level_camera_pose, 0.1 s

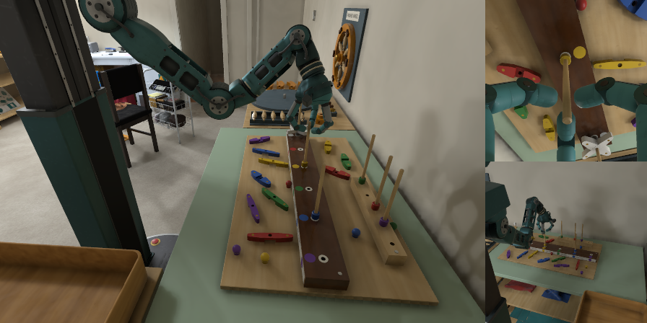R 186 314 697, 0 100 3, -59 -2 81, 19, tips 0 -18 136, 15 9 136, -16 9 136. Base. Camera 476, -1 51 86, 100 1 0
R547578424500600503441498581019t500500500i500500500m500500500 B500500500

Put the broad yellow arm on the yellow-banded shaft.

R547575424500600503441498581026t500495500i505503500m495503500
